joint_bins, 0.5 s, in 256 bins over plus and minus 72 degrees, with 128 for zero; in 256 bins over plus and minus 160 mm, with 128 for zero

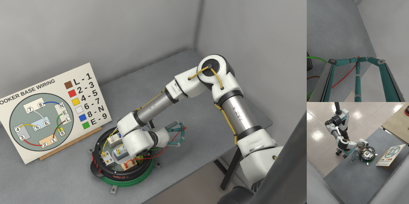R joints 104 17 -129 102 -105 108 38, 482 -258 113, 17 -82 -54, -78 -45 44, 2, tips 0 -7 199, 6 4 199, -7 5 199. Torso joints 366. Base. Camera -43 218 1127, 54 -34 -77, -52 -85 1

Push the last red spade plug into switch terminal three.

143 149 142 144 132 101 73 0 128 130 127 127 127 128 129 128 128 128 128 128 128
